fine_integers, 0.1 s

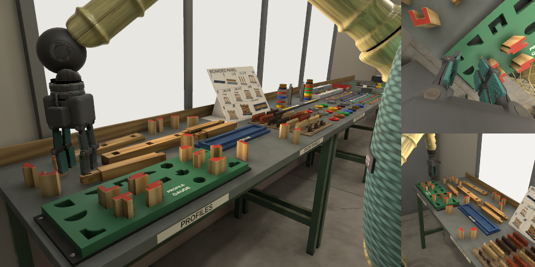R 759 114 117, -1 0 -100, -97 -24 1, 39. Base. Camera 300 518 354, 37 -88 -29, -92 -39 1
75864,11350,11671,24742,-19275,-49,3893,0,0,0

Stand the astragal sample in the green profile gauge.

81739,10507,11346,27688,-14827,75,3894,-5,0,-5
